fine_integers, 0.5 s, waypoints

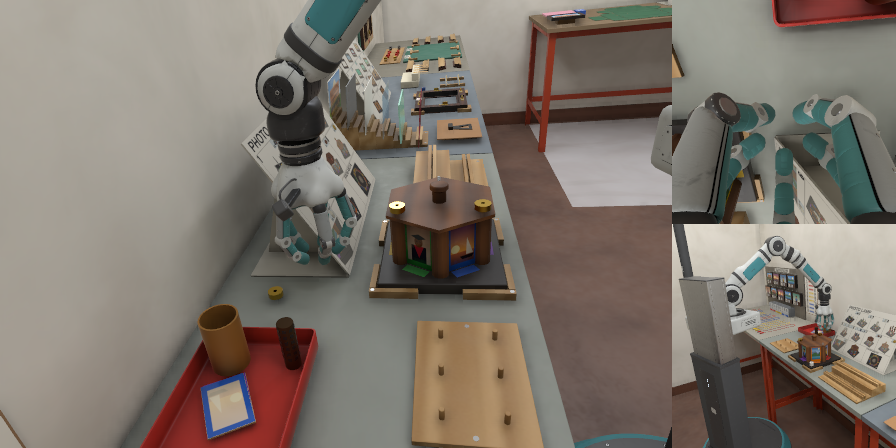R 585 -245 119, -1 1 -100, 22 -98 -1, 37, tips 0 -27 146, 25 -8 147, 16 22 147, -15 22 147, -25 -8 146. Base. Camera 608 387 502, -8 -87 -48, -98 15 -12
58517,-24466,11931,-31160,-3490,119,3748,0,-2679,14611,2543,-821,14653,1590,2166,14673,-1545,2162,14686,-2548,-812,14635,0,0,0

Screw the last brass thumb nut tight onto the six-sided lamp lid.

66944,-30247,6022,-28721,-12752,5,3718,0,-2714,14622,2529,-853,14656,1589,2179,14669,-1525,2194,14698,-2535,-817,14639,2,1,0
